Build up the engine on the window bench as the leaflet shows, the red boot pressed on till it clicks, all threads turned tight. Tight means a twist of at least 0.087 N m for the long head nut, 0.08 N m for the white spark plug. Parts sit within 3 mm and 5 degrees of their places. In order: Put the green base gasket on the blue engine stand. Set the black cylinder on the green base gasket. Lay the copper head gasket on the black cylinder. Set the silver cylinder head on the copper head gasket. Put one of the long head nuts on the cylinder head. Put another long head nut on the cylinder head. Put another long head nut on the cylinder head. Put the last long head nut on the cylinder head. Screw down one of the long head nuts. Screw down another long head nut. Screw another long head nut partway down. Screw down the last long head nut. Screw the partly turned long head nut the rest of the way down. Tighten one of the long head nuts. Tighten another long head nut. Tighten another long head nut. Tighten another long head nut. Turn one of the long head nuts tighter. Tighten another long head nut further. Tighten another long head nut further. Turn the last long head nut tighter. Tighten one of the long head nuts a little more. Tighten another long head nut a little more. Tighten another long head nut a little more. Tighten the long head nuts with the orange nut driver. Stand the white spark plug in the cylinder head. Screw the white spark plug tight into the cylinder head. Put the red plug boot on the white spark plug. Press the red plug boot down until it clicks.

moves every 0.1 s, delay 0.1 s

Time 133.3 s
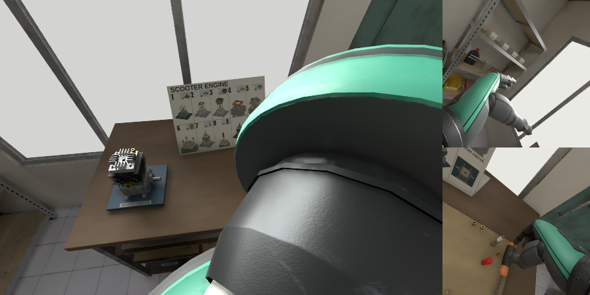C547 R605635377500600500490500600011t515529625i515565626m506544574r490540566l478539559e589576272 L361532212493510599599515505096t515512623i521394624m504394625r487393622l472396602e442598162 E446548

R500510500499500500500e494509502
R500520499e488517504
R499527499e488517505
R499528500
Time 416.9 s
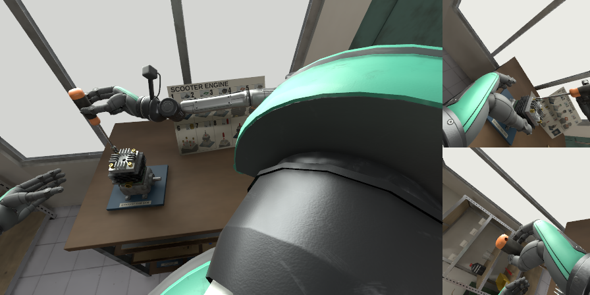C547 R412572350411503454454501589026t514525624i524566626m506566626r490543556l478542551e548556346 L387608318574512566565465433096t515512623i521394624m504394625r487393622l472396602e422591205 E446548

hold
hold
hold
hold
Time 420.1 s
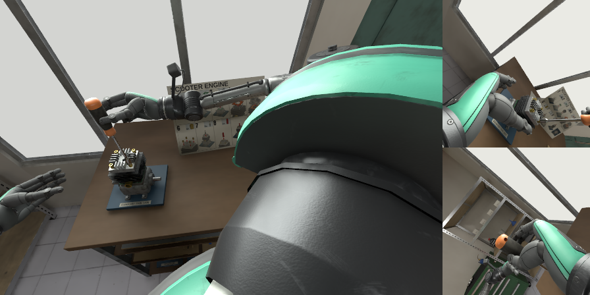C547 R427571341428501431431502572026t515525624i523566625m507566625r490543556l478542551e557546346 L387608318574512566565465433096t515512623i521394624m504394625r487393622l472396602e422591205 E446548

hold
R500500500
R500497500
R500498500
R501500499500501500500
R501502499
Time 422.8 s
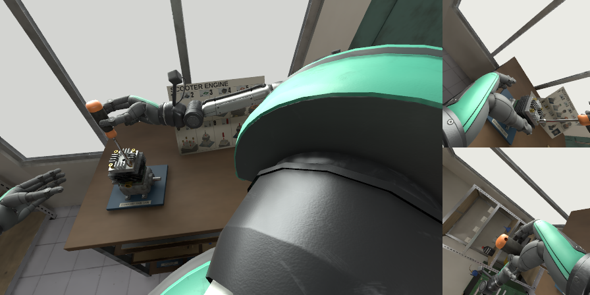C547 R427573340421502439439503579026t515525624i523566625m506566625r490543556l478542551e559547345 L387608318574512566565465433096t515512623i521394624m504394625r487393622l472396602e422591205 E446548

R499498501500493500500
R500495500
R500491499
R500487499500499500500
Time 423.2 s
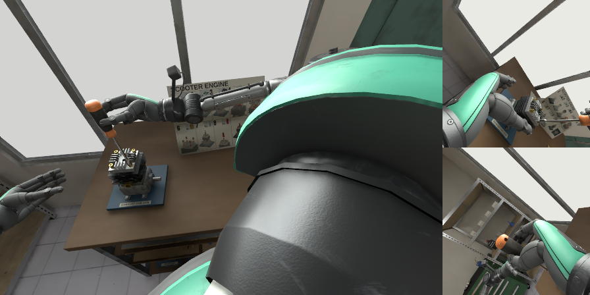C547 R427572340426502433433503574026t515525624i523566625m506566625r490543556l478542551e558547345 L387608318574512566565465433096t515512623i521394624m504394625r487393622l472396602e422591205 E446548

R501483499500498500500
R500477500500498500500
R500473500500497500500
R500472499500496500500
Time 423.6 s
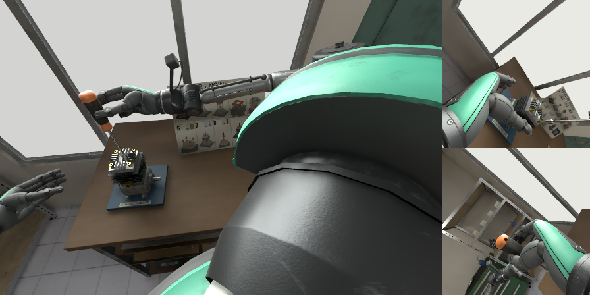C547 R427565340427502431431503573026t515525624i523566625m506566625r490543556l478542551e558544345 L387608318574512566565465433096t515512623i521394624m504394625r487393622l472396602e422591205 E446548

R500474499500495500500
R500481499500496499500
R500488500500497499500
hold
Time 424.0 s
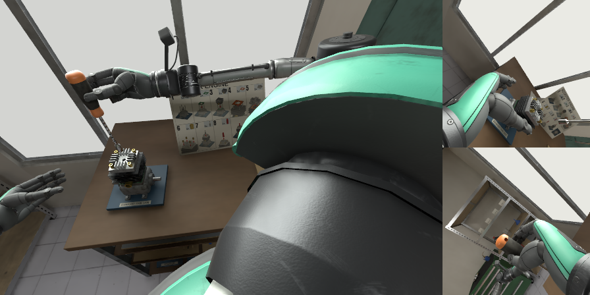C547 R427555340431502427427503569026t515525624i523566625m506566625r490543556l478542551e559540346 L387608318574512566565465433096t515512623i521394624m504394625r487393622l472396602e422591205 E446548

R500498500
hold
hold
R502499502500503499500
R503499505499507496500
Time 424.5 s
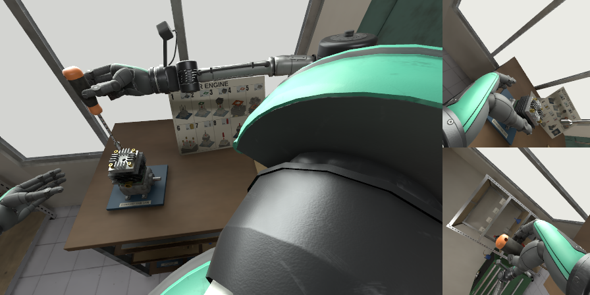C547 R427553340432502426426503568026t515525624i523566625m506566625r490543556l478542551e559540346 L387608318574512566565465433096t515512623i521394624m504394625r487393622l472396602e422591205 E446548

R505499508499511494500
R507499509498513493500
R506499508498512493500
R505500506499509494500
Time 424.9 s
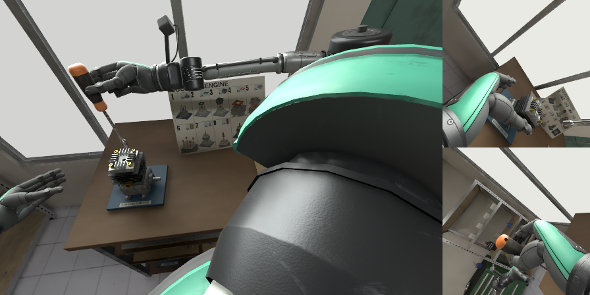C547 R429553344423507437438510577026t515525624i523566625m506566625r490543556l478542551e563537344 L387608318574512566565465433096t515512623i521394624m504394625r487393622l472396602e422591205 E446548

R504500505499508495500
R504500506499509495500
R505499508499512494500
R507499510498515492500e506493496
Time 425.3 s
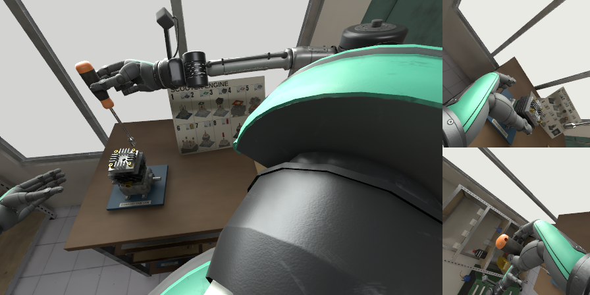C547 R430554347416513448450516585026t515525624i523566625m506566625r490543556l478542551e566535342 L387608318574512566565465433096t515512623i521394624m504394625r487393622l472396602e422591205 E446548

R507499510498516491500e504494497
R506498511498516491500e501497499
R506500511498516491500e498501501
R506500511498517490500
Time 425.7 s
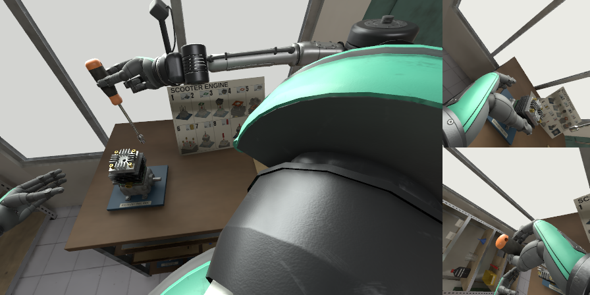C547 R433554353408523468473523594026t515525624i523565625m506566625r490543556l478542551e567533341 L386608318574512566565465433096t515512623i521394624m504394625r487393622l472396602e422591205 E446548

R506499511498517490500
R506498511498516491500e487508506
R506499511498516491500e484515508 Le499502499
R505499512498516491500
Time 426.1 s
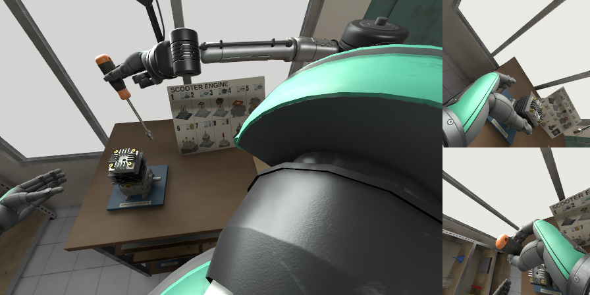C547 R436554358407536490501528596026t515525624i523565625m506566625r490543556l478542551e564534343 L387608318574512566565465433096t515512623i521394624m504394625r487393622l472396602e422591205 E446548

R506500514497518490500
R505499512498517491500
R504499509498514493500
R503499508499511494500
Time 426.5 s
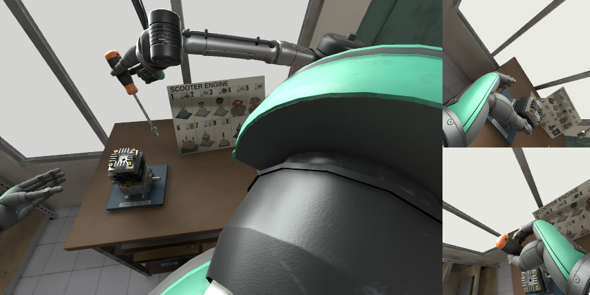C547 R439554364413548511527529592026t515525624i523565625m506566625r490543556l478542551e555542347 L387607318574512566565465433096t515512623i521394624m504394625r487393622l472396602e422591205 E446548

R502499505499508496500
R501499503499505497500
Rt503531489i499482493m499487495
hold
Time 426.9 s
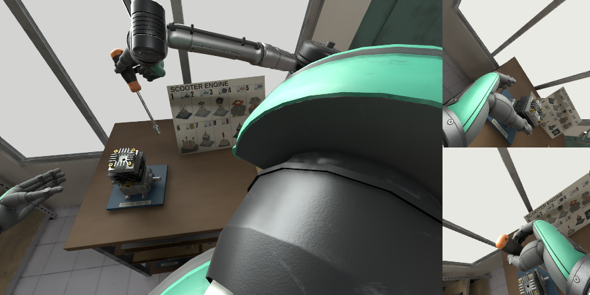C547 R440554367419554520540528587026t515525624i523565625m506566625r490543556l478542551e548545349 L387608318574512566565465433096t515512623i521394624m504394625r487393622l472396602e422591205 E446548

hold
hold
Re498511499
R501499500e494522497
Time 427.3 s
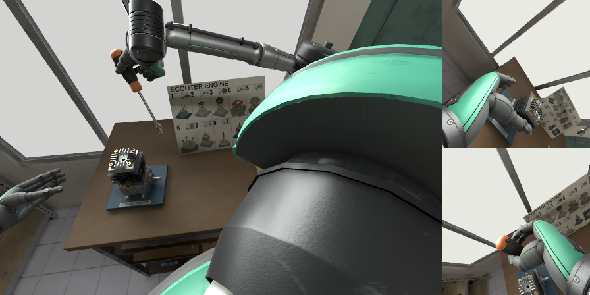C547 R440554367419555521541527587026t513525624i524565625m506566625r490543556l478542551e548545349 L387608318574512566565465433096t515512623i521394624m504394625r487393622l472396602e422591205 E446548

R501501501t506531489i498484494e492528495
Re489530494
R501500501e486532492
R501500500500501500500e484535490
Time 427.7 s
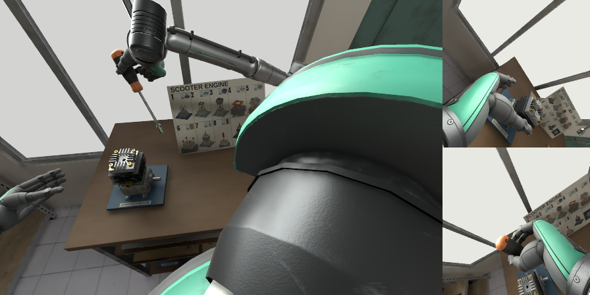C547 R440555367419555520540528587026t513525624i525564625m506566625r490543556l478542551e544556347 L387608318574512566565465433096t515512623i521394624m504394625r487393622l472396602e422591205 E446548

R501500500e481536487
Rt507531490e479536484
R501500500e476535481
R501500501501501500500e474533479
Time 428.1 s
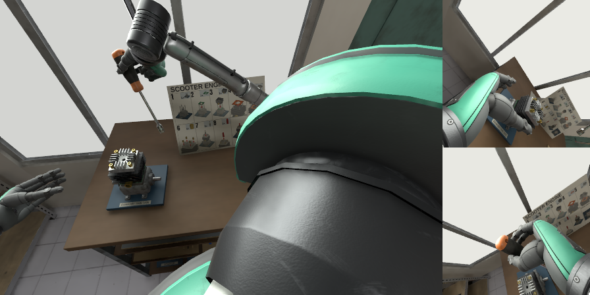C547 R440555367419555520540528587026t514525624i525564625m506566625r490543556l478542551e537571342 L387608318574512566565465433096t515512623i521394624m504394625r487393622l472396602e422591205 E446548

Re473530477
R500501500500501500500t506532489e481519484
Re492507493
hold
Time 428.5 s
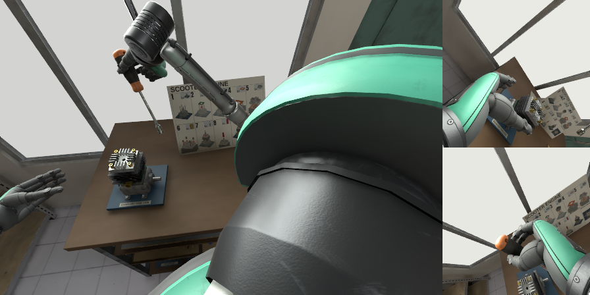C547 R440555367419554521540528587026t515524625i525564625m506565625r490543556l478542551e527584333 L387608318574512566565465433096t515512623i521394624m504394625r487393622l472396602e422591205 E446548

hold
R511502500499501499500
R523506501498503497500
R535510502497504496500
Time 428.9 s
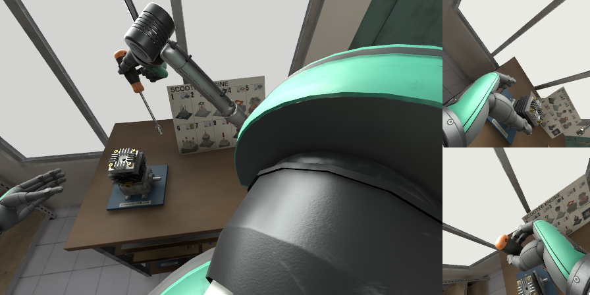C547 R441555367419555521541528587026t515524625i525565625m506565625r490543556l478542551e528584332 L387608318574512566565465433096t515512623i521394624m504394625r487393622l472396602e422591205 E446548

R543512504495505495500
R549514504495506495500
R552516504495506494500e534507485
R553517504494506494500e533507482
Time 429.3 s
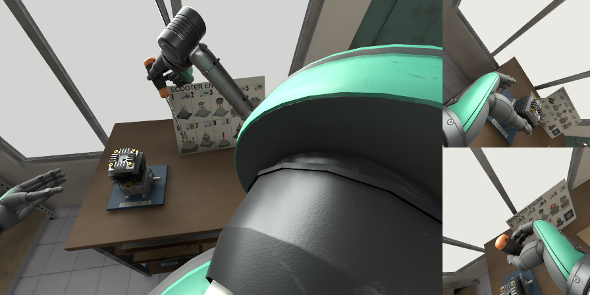C547 R459561369424561523549530582026t515524625i525565625m506565625r490543556l478542551e539587328 L387608318574512566565465433096t515512623i521394624m504394625r487393622l472396602e422591205 E446548

R553516504494507494500e529508479
R553516504495507494500e526508477
R553517504495506493500t506532488i496483494
R553517504494506493500
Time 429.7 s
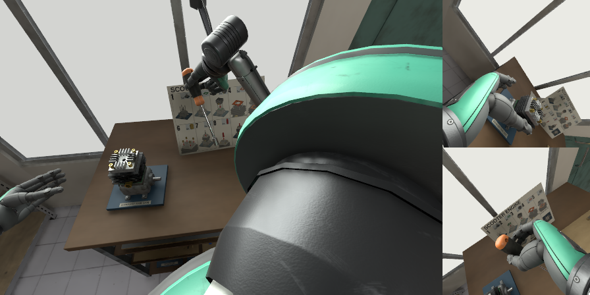C547 R482568371432569525559532574026t515524625i525565625m506565625r490543556l478542551e552591319 L387608318574512566565465433096t515512623i521394624m504394625r487393622l472396602e422591205 E446548

R553516505494507494500
R553517505494507494500e525500475
R553517505494506494500e538489476
R553516504495506494500e544481476
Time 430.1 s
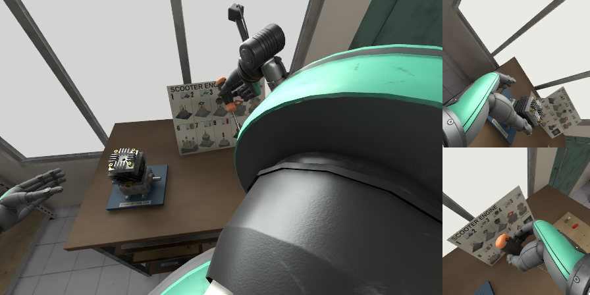C547 R505575373440576524568532566026t516524624i524565625m506565625r490543556l478542551e561593308 L387608318574512566565465433096t515512623i521394624m504394625r487393622l472396602e422591205 E446548

R553515504495507494500e542478475
R552515504495507493500e533481476
R552515505495506493500e520488477
R552516505494506494500e512495479
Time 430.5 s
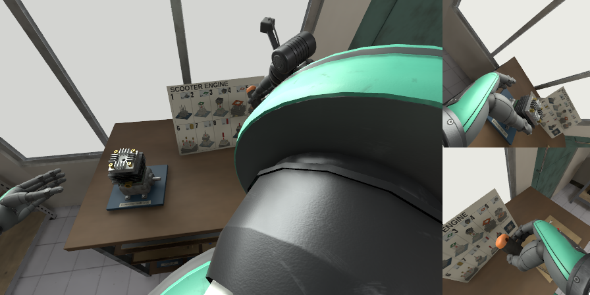C547 R528583375450583523577530557026t516524624i524565625m506565625r490543556l478542551e578585297 L386608318574512566565465433096t515512623i521394624m504394625r487393622l472396602e421591205 E446548

R552516504494507494500e509496482
R552516504495507494500e508496484
R552516505495506494500e507495487
R553517504494506494500e507494490
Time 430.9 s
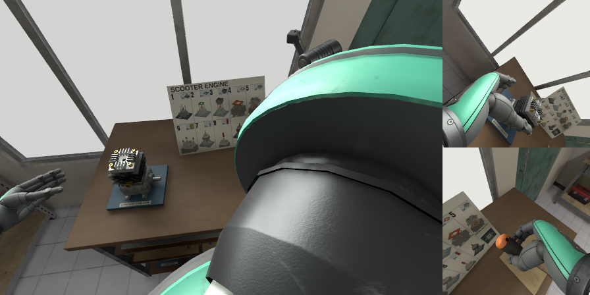C547 R551590377459589521584528547026t516524624i524565625m506565625r490543556l478542551e583583288 L387608318574512566565465433096t515512623i521394624m504394625r487393622l472396602e422591205 E446548

R552516504495507494500e507492493
R552516504495507494500e507492495
R552516505495506494500e505494499
R551518504494506493500e502497502
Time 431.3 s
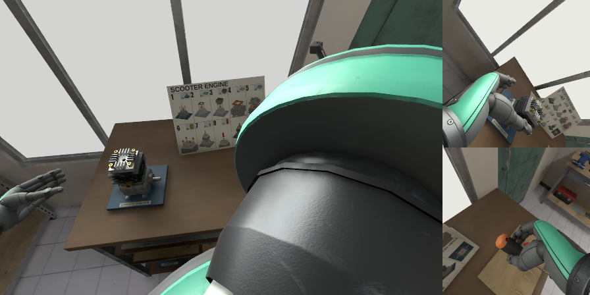C547 R574598379468593517590524537026t516524624i524565625m506565625r490543556l478542551e585580285 L387608318574512566565465433096t515512623i521394624m504394625r487393622l472396602e422591205 E446548

R549521504494507493500e503497503
R545527503495507493500e503496503
R541534501494507493500e502497502
R536539498494507493500t503532489e500499503
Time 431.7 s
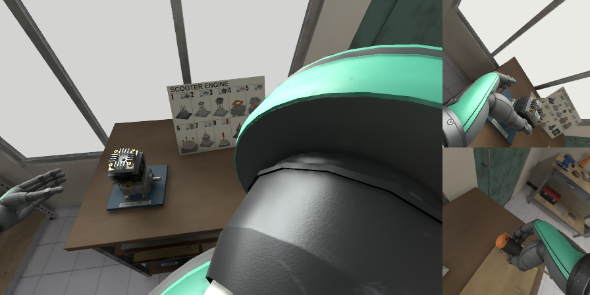C547 R596608381478597511595519526026t517524624i524565625m506565625r490543556l478542551e587579286 L387608318574512566565465433096t515512623i521394624m504394625r487393622l472396602e421591205 E446548

R530543497495507494500e499501504
R522544498496506495500
R515541499497504496500
R508533500
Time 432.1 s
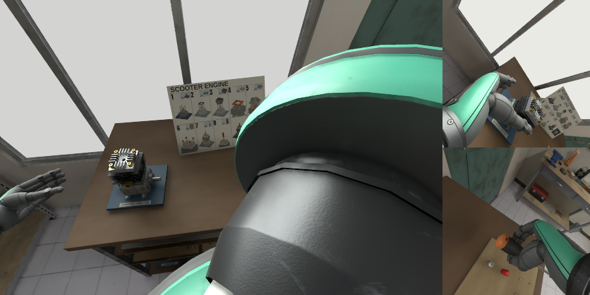C547 R610626380487599505598512516026t516524625i524565625m506565625r490543556l478542551e586579287 L387608318574512566565465433096t515512623i521394624m504394625r487393622l472396602e421591205 E446548

R502523500
R499511500
hold
hold
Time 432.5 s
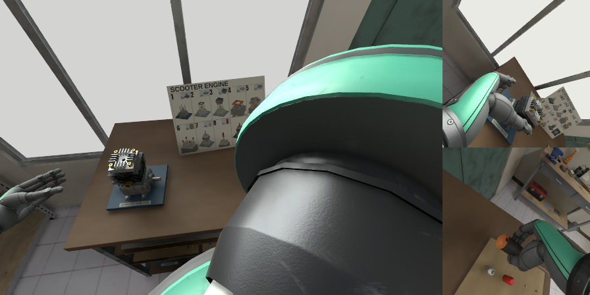C547 R613636380489599504598511514026t516524625i524565625m506565625r490543556l478542551e584581288 L387608318574512566565465433096t515512623i521394624m504394625r487393622l472396602e421591205 E446548

R500509500499500500500
R500521501498500499500
R499529501
R499530501498500500500e495503507
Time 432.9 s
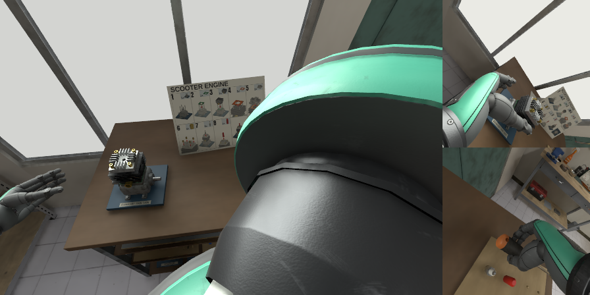C547 R613641380489599503598510514026t516524625i524565625m506565625r490543556l478542551e583582290 L387608318574512566565465433096t515512623i521394624m504394625r487393622l472396602e422591205 E446548

R500525500
R500516500
R500508499
hold
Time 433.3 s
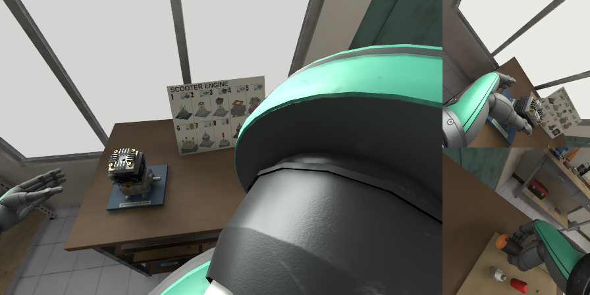C547 R613652380489599501598510514026t516524625i524565625m506565625r490543556l478542551e581584292 L387608318574512566565465433096t515512623i521394624m504394625r487393622l472396602e421591205 E446548

R500500500
hold
hold
R499501500500499500500
R499503500
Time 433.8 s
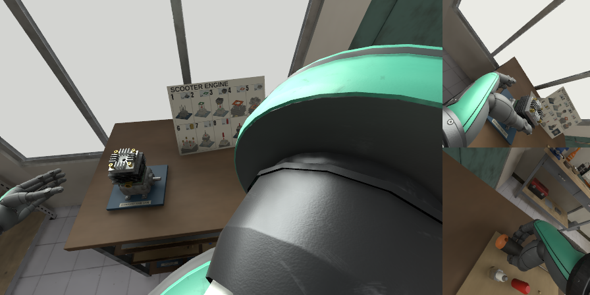C547 R613653380489599501598510514026t516524625i524565625m506565625r490543556l478542551e581584292 L387608318574512566565465433096t515512623i521394624m504394625r487393622l472396602e422591205 E446548

R499504500
R500503500
R500503499
R500503499
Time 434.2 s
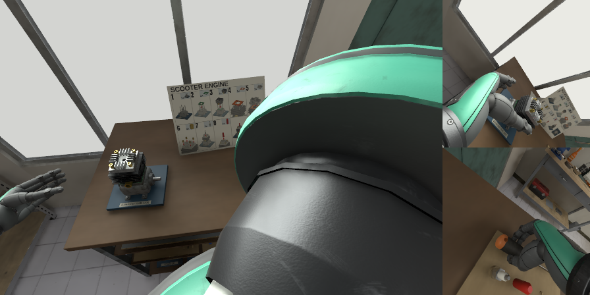C547 R613654380489599501598510515026t516524625i524565625m506565625r490543556l478542551e580584293 L387608318574512566565465433096t515512623i521394624m504394625r487393622l472396602e422591205 E446548

R500502500
R500502500
R500502500
R500502500
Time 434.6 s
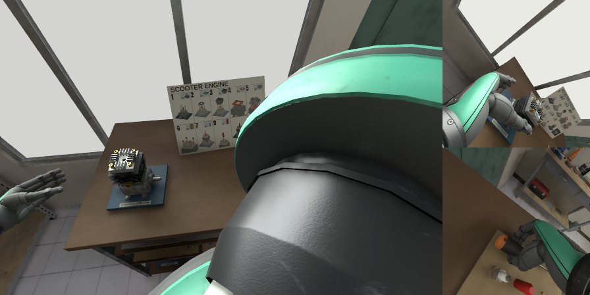C547 R613655380489599501598510515026t516524625i524565625m506565625r490543556l478542551e580585293 L387608318574512566565465433096t515512623i521394624m504394625r487393622l472396602e422591205 E446548

R500502500
R500500500
hold
hold
hold
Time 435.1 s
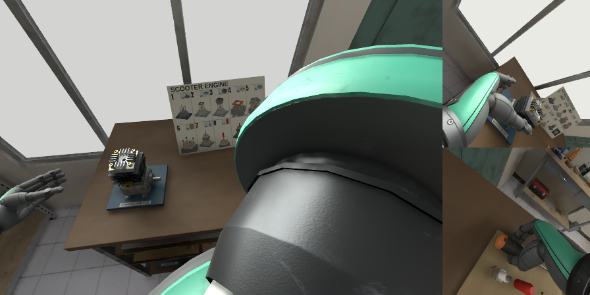C547 R613655380489599501598510515026t516524625i524565625m506565625r490543556l478542551e580585293 L387608318574512566565465433096t515512623i521394624m504394625r487393622l472396602e422591205 E446548

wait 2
Rt503528491i497485495m500490496
Rt501512498i499494499m500496499
Rt500499500i501500500m500501500
Rt500499500i501501500
Rt500499500i500502500m500502500
Rt500499500i500502500m500502500
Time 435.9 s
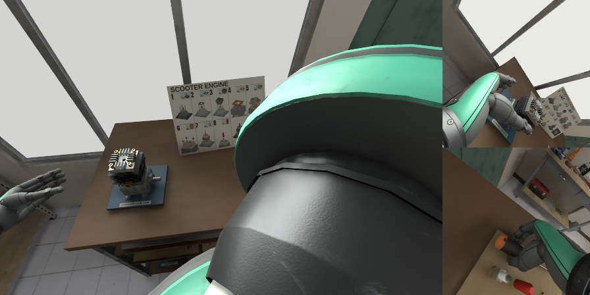C547 R613655380489599501598510515030t516522625i525567625m506567625r490543556l478542551e580585293 L387608318574512566565465433096t515512623i521394624m504394625r487393622l472396602e422591205 E446548

Rt500496500i500504500m500504500
Rt500493499i500509500m500509500r500499504l500498504
Rt500495499l500499503
Rt500498500i499505500m500505500r500498507l501498506
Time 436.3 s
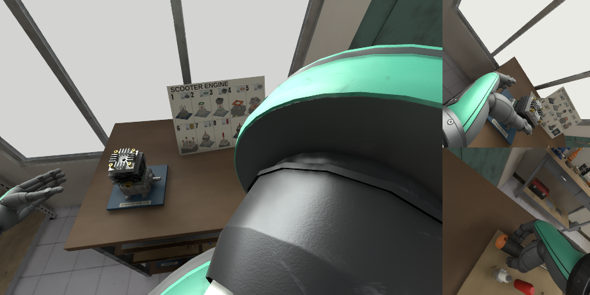C547 R613656380489599501598510515041t515517624i524573625m506573625r490542558l478540553e580585293 L387608318574512566565465433096t515512623i521394624m504394625r487393622l472396602e422591205 E446548

Rt500501500
Rr500499505l501499504
Rr500500502
R500499500r500500502l500500502
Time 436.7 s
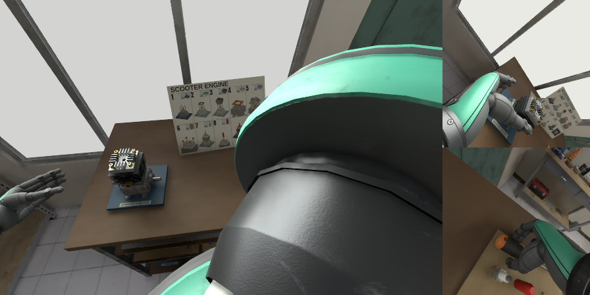C547 R613656380489599501598510515044t515517624i524576625m506576625r490540565l479539558e580585293 L387608318574512566565465433096t515512623i521394624m504394625r487393622l472396602e422591205 E446548

R500498500
hold
R500498499
hold
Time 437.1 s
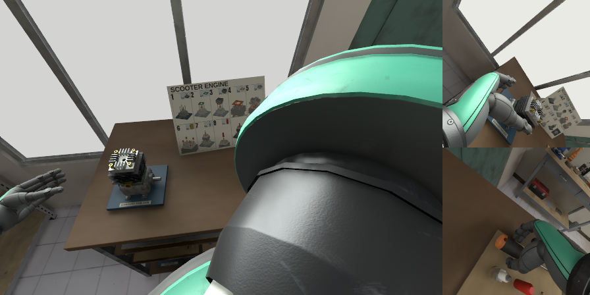C547 R613655380489599501598510515044t515517624i524576625m506576625r490540566l479539560e580585293 L387608318574512566565465433096t515512623i521394624m504394625r487393622l472396602e422591205 E446548

R500499500
hold
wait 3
R500487500
R501474500
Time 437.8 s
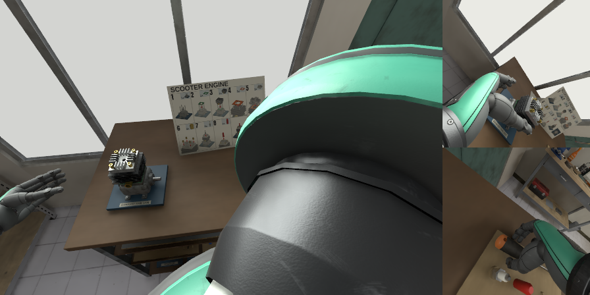C547 R613654380489599501598510515044t515517624i524576625m506576625r490540566l479539560e580585293 L387608318574512566565465433096t515512623i521394624m504394625r487393622l472396602e422591205 E446548

R501462499
R500456500
R497461501500496499500
R493471502500491499500
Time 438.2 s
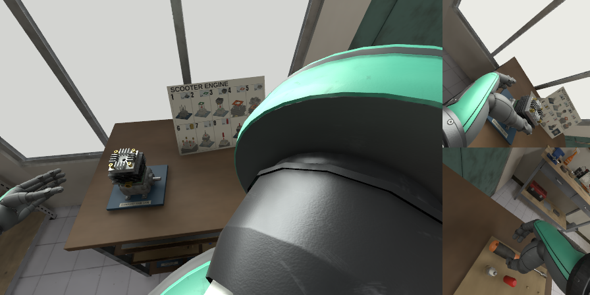C547 R613638380490599501598510515044t515517624i524576625m506576625r490540566l479539560e583582290 L387608318574512566565465433096t515512623i521394624m504394625r487393622l472396602e422591205 E446548

R492483502500486499500e508492490
R493491502501483498500e508492489
R492496502501482498500e506494488
R492498501501482498500
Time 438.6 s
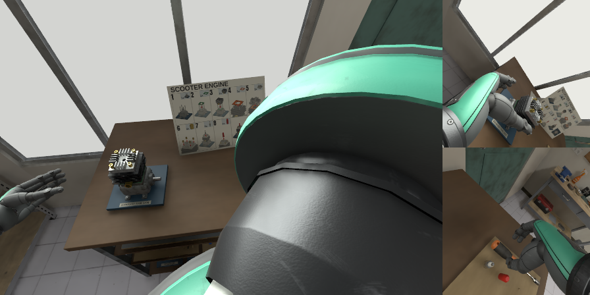C547 R609631381492600500593508536044t515517624i524576625m506576625r490540566l479539560e587579286 L387608318574512566565465433096t515512623i521394624m504394625r487393622l472396602e422591205 E446548

R492499501501482498500e500501489
R491498502501482498500e496506490
R490498502501482498500e498504490
R490499502501481498500e501499491
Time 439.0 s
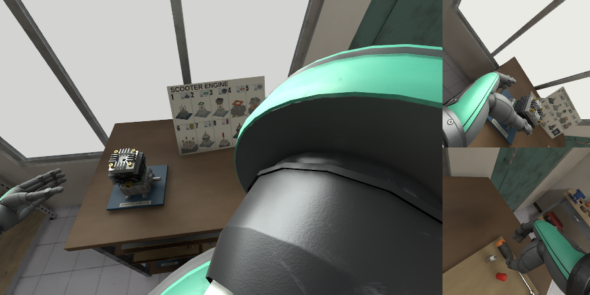C547 R605631382495600499580505560044t515517624i524576625m506576625r490540566l479539560e587579281 L387608318574512566565465433096t515512623i521394624m504394625r487393622l472396602e422591205 E446548

R490500501501481498500e499501491
R490499502501482498500e496504493
R491499502501482498500e498503494
R491498502501482498500e498502494
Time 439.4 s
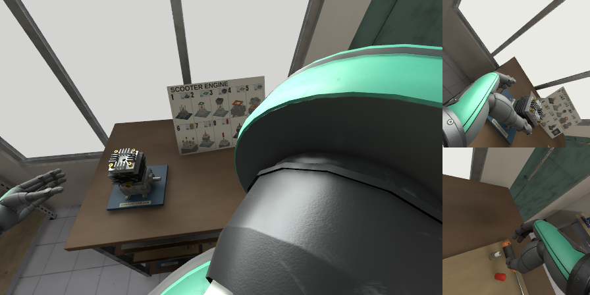C547 R601631382498600499560502580044t515517624i524576625m506576625r490540566l479539560e586580278 L386608318574512566565465433096t515512623i521394624m504394625r487393622l472396602e421591205 E446548

R492499501500484499500e497504495
R493501501500486499500e498502497
R495506501501491499500
R497509500501495499500
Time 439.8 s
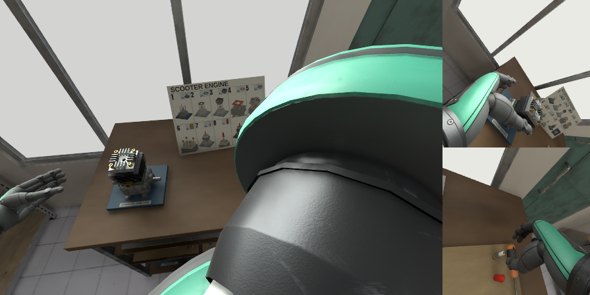C547 R598631383500600500540500592044t515517624i524576625m506576625r490540566l479539560e586580276 L387608318574512566565465433096t515512623i521394624m504394625r487393622l472396602e422591205 E446548

R498507500500498500500
hold
hold
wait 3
R501500501
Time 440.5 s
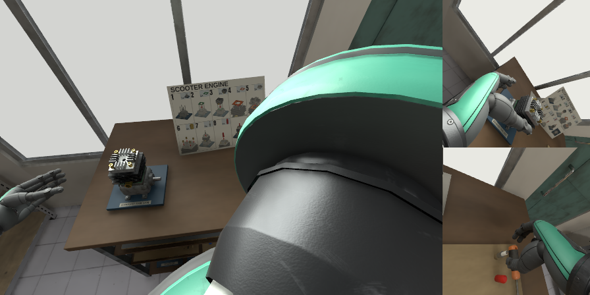C547 R597633383500600500537500593044t515517624i524576625m506576625r490540566l479539560e585581275 L387608318574512566565465433096t515512623i521394624m504394625r487393622l472396602e422591205 E446548

hold
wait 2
Rt500505500i500495500m500495500
hold
Ri500495500m500495500
